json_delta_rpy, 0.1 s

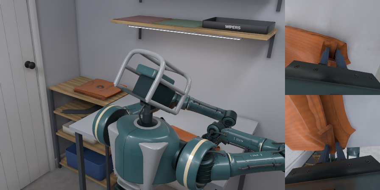R 272 -85 836, -14 37 -92, -3 -93 -37, 22. L 482 -83 836, 16 37 -91, 3 -93 -38, 21. Base. Camera -688 -550 1601, 72 58 -38, 63 -77 2

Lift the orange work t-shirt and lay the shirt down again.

{"right": {"position": {"x": -0.1, "y": -5.3, "z": -0.4}, "rotation": {"roll": -1.5, "pitch": 0.0, "yaw": 0.0}, "grip": 0.27}, "left": {"position": {"x": 0.1, "y": -6.3, "z": 0.7}, "rotation": {"roll": -1.0, "pitch": 0.0, "yaw": -0.5}, "grip": 0.27}}
